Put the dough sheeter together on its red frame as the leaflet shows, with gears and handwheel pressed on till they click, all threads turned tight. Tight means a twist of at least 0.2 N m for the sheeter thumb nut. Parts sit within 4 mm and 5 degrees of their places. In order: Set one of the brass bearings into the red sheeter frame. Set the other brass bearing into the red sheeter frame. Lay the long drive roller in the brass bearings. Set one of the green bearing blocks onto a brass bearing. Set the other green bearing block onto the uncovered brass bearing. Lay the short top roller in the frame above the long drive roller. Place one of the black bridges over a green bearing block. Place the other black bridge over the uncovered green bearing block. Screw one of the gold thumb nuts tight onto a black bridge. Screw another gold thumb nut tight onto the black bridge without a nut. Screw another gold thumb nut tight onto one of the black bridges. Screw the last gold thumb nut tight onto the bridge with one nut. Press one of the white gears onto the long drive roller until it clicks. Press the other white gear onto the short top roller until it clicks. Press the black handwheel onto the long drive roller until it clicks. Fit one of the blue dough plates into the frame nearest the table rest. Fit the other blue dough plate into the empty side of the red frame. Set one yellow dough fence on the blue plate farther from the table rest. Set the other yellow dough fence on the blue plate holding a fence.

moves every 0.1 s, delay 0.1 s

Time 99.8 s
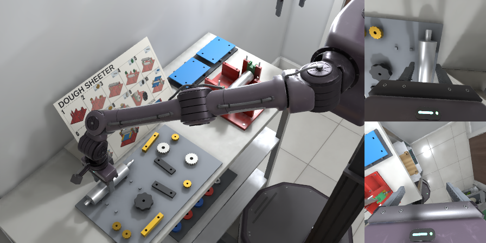C551 R602746596501600500586499552110e670656577 L431790419500600500423500564056e505694421

L502504499
L502501499
hold
hold
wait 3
L503498499499500501460
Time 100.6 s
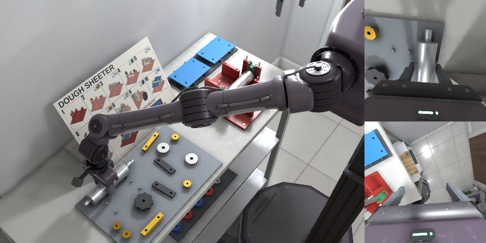C551 R602746596501600500586499551110e670656577 L430792419500600500423500564056e506696422

L503498499499500501460
L503498499500500500460
hold
L503498499500500500460
L503498499500500500490
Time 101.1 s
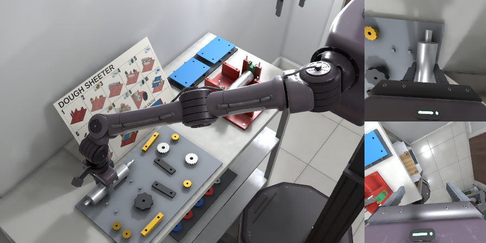C551 R602746596501600500586499552110e670656577 L430792419500600500423500564043e506696422

L503498499500500500490
L503498499500500500490
hold
hold
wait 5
L503493499
